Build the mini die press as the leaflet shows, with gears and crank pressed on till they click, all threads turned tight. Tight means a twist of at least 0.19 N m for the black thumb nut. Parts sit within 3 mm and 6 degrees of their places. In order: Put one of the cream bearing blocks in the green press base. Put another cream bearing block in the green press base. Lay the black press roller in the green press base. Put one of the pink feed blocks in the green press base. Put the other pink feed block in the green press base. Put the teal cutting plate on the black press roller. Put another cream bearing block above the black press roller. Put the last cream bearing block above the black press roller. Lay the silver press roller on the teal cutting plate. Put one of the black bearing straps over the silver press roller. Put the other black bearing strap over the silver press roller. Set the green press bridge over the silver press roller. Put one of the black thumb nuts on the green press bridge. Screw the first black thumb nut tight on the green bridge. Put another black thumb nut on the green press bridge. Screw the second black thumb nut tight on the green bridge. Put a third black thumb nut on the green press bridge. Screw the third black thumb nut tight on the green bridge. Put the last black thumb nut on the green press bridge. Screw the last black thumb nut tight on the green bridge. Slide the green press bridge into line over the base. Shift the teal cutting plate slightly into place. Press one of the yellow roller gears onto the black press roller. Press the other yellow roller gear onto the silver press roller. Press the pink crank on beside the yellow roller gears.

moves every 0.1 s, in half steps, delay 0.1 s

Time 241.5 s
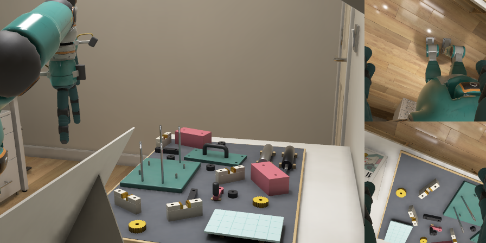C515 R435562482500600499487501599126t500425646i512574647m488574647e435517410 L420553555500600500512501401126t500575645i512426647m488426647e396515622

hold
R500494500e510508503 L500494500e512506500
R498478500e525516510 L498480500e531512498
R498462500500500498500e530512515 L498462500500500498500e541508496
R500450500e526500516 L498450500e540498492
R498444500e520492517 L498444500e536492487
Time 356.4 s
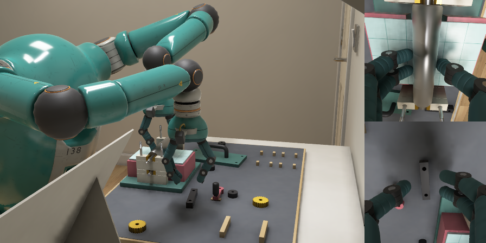C515 R500595489500600500402500520036t500473645i512526647m488526647e444543440 L481592536501600501405500531029t500523645i512476647m488476647e516512598

Lt500508500
hold
hold
hold
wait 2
L500476500
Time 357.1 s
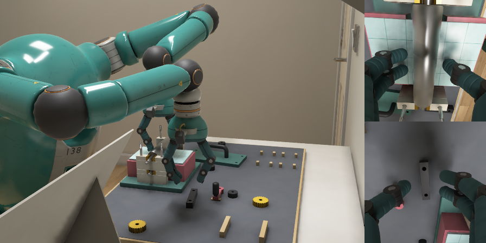C515 R500595489500600500402500520036t500473645i512526647m488526647e444543440 L481592536501600501405500531044t500531645i512470647m488470647e516512598

L500448500e490466516
L503422505
L507410515
L523430545
L539458575
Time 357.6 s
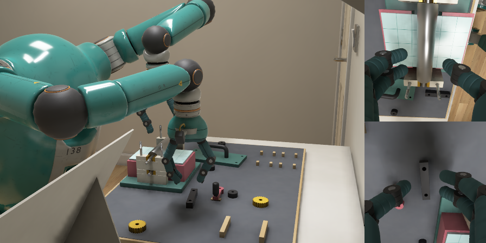C515 R499595489500600500402500520036t500473645i512526647m488526647e444543440 L483575538501600501405501531044t500531645i512470647m488470647e512504607

L546478591499500503500e484506618
L548484595e476510619
L548484595e469516614
L550484594e462518608
L550486594
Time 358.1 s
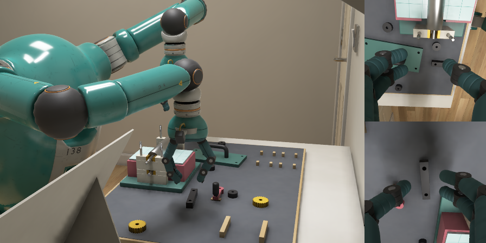C515 R500595489500600500402500520036t500473645i512526647m488526647e444543440 L495569562500600500405500531044t500531645i512470647m488470647e505508639

L550484594
L546486591
L543486584
L534490564
L523494545
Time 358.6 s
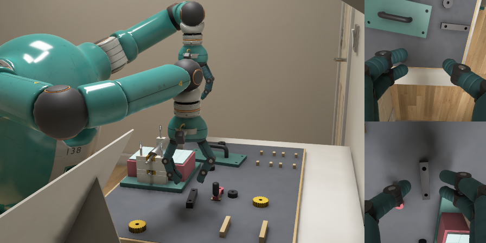C515 R500595489500600500402500520036t500473645i512526647m488526647e444543440 L507566584500600500405500531044t500531645i512470647m488470647e494513657

L512496521
hold
L500500500
hold
R500504500
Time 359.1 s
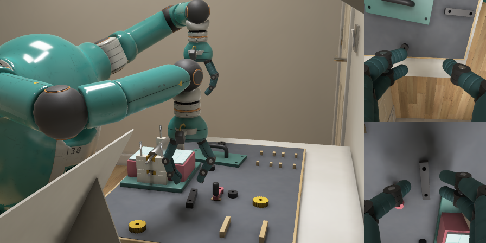C515 R500595489500600500402500520036t500473645i512526647m488526647e444543440 L510565590500600500405500531044t500531645i512470647m488470647e491514661

R503522501500498500500
R503544501
R503552501
R502548499
R500540500
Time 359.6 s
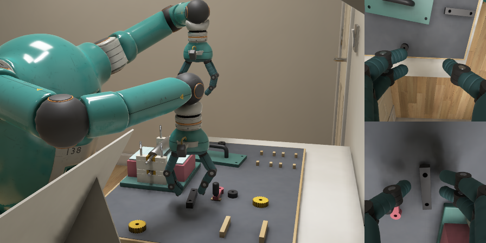C515 R500605489500600500402500519036t500473645i512526647m488526647e444548440 L510565590500600501405500531044t500531645i512470647m488470647e491514661

R500534500
R500520500
R500508500
hold
Rt500504500i500495500m500495500
hold
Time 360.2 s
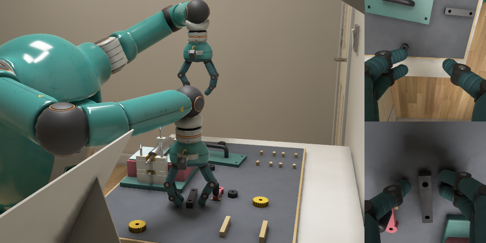C515 R500610489500600500402500519035t500473645i512526647m488526647e444551440 L510565590500600500405500531044t500531645i512470647m488470647e491514661

Rt500504500i500494500m500495500
Rt500504500i500494500m500495500
Rt500504500i500494500m500495500
Rt500504500i500494500m500495500
Rt500504501i500494500m500495500
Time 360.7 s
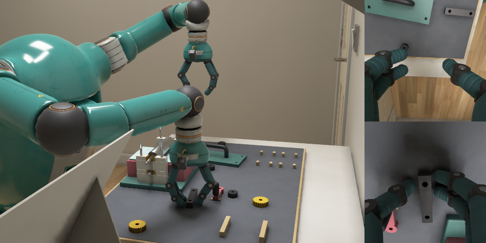C515 R500610489500600500402500519019t500480645i512517647m488517647e444551440 L510565590500600501405500531044t500531645i512470647m488470647e491514661

Rt500504501i500494500m500495500
Rt500505500i500494500m500495500
Rt500501500i500493500m500494500
Rt500506498i500495498m500496499
Rt500514494i500489495m500491496
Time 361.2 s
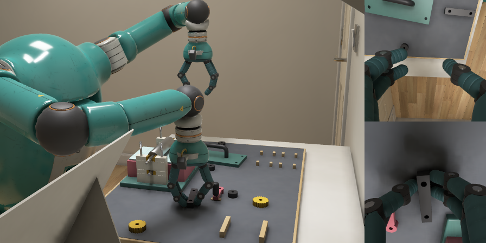C515 R500609489500600500402500519013t500482646i512512648m488513648e444551440 L510565590500600500405500531044t500531645i512470647m488470647e491514661

Rt500522489i500485492m500486493
Rt500523489i500484492m500485492
Ri500483492m500484492
hold
Rm500484493
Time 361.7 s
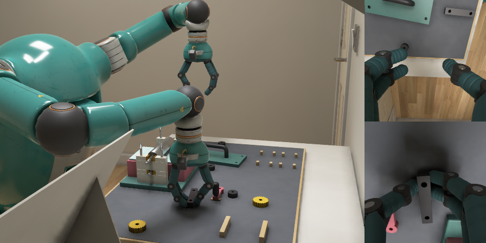C515 R500610489500600500402500519010t500485645i512512647m488512646e444551440 L510565590500600501405500531044t500531645i512470647m488470647e491514661

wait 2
R500474500
R500446500
R500420500
R498406501e504446500
R495400504500506500500e503442501
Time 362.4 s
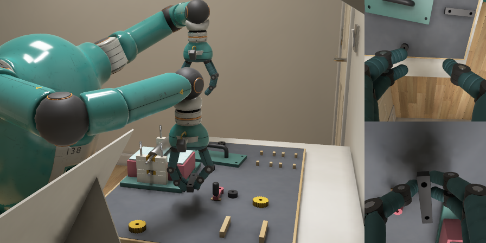C515 R500594489500600500402500519010t500485645i512512647m488512646e444543440 L510565590500600501405500531044t500531645i512470647m488470647e491514661

R492406510500514500500e505450506
R486428517501524502500e503462505
R481452522501532502500
R480468523501536502500
R479478525501538502500
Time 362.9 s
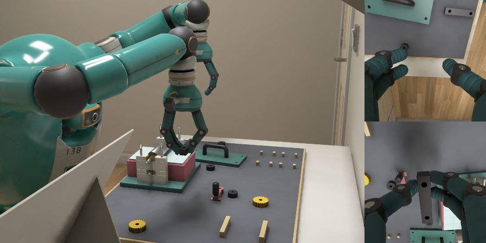C515 R496577494500600500409500541010t500485645i512512647m488512646e445533441 L510565590500600501405500531044t500531645i512470647m488470647e491514661

R479484525503538501500
R479486525503536501500
R478488523501536502500
R478488523501538502500
R479488525501538502500
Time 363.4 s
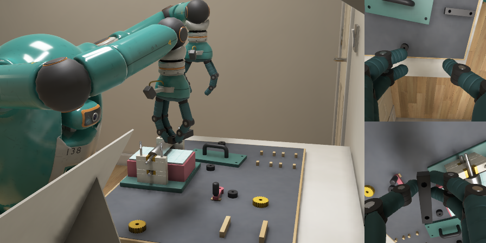C515 R490573500500600501428499570010t500485645i512512647m488512646e446531442 L510565590500600501405500531044t500531645i512470647m488470647e491514661

R479488525503538501500
R477488526502536499500
R478488523500536500500e500478504
R479488525501536502500e501476506
R479488525501538502500e503484507
